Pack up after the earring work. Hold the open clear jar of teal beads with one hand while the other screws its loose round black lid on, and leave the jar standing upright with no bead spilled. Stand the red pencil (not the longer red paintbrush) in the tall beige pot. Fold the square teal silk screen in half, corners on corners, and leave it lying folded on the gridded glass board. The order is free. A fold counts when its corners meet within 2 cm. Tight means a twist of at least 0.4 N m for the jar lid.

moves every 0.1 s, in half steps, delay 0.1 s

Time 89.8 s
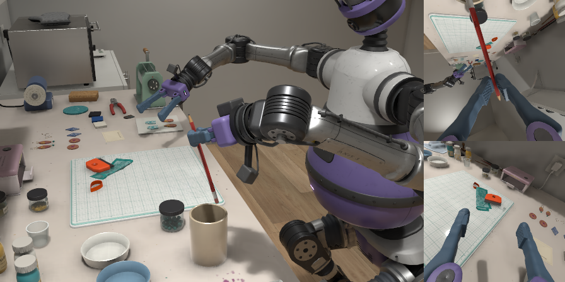C523 R453615566436544436429500571086e523589674 L492583444434541563431500428005e600592424

L489508507
hold
hold
L500500500
L500504500
L502524501
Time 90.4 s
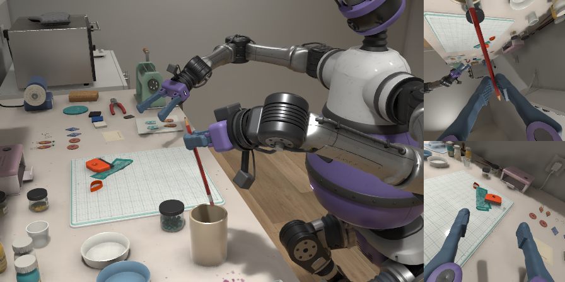C523 R453615566436544436429500571086e523589674 L490585444434540563431500428005e599593424

L504548501
L504570499e523520493
L504578501
L504570501
L502558501
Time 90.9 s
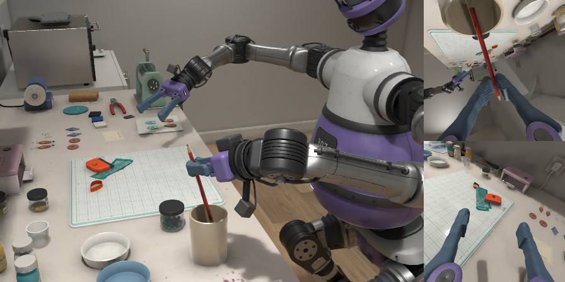C523 R453615566436544436429500571086e523589674 L491602445434540563431500428005e605599423

L503544499
L500538500
L500534500
L500530500500500500528
L500516500
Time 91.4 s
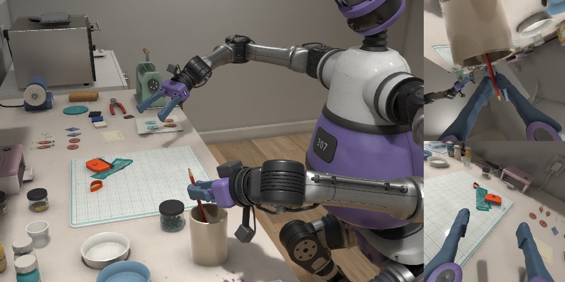C523 R453615566436544436429500571086e523589674 L492612445434540563431500428005e606603423

L500506500
hold
hold
hold
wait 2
L516490484
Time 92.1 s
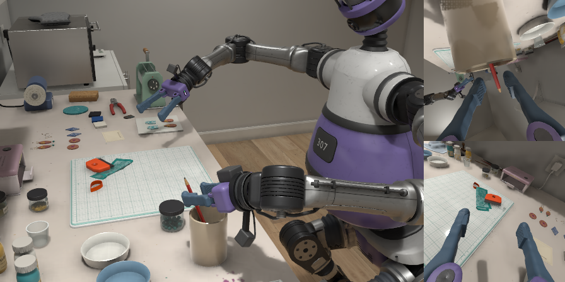C523 R453615566436544436429500571086e523589674 L492613445434540563431500428034e606603423

L534478469
L546472457
L551472450
L557472443
L563472439
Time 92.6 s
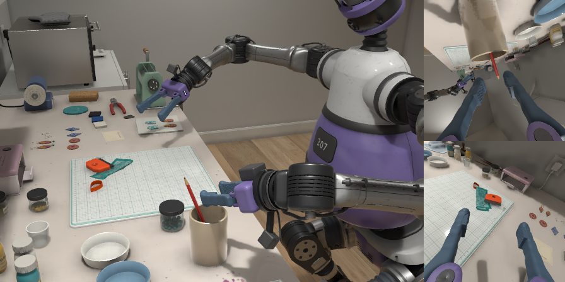C523 R453615566436544436429500571086e523589674 L502607434434540563431500428034e613601421

L566476436
L562480436
L548484451
L532490467
L516494484
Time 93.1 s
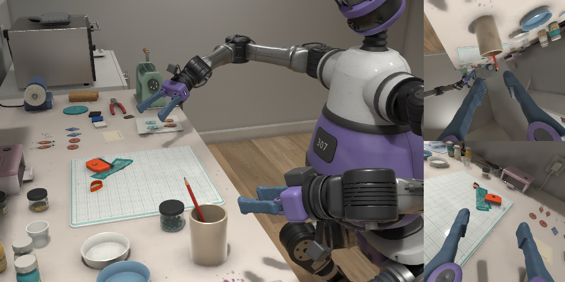C523 R453615566436544436429500571086e523589674 L518601418434540563431500428034e624597420

L504498495
hold
hold
hold
hold
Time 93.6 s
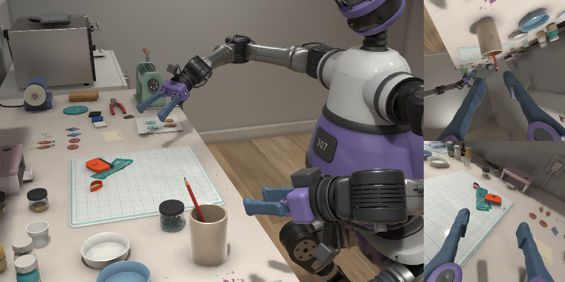C523 R453615566436544436429500571086e523589674 L519601417434540563431500428034e624597420

hold
hold
hold
hold
hold
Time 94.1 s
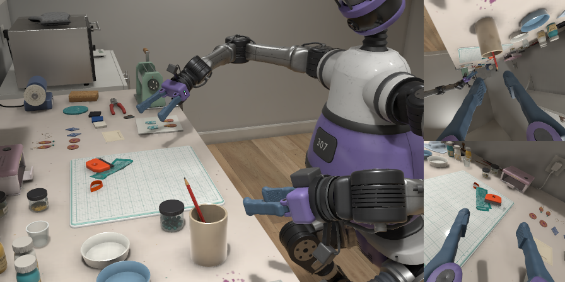C523 R453615566436544436429500571086e523589674 L519601417434540563431500428034e624597420

done
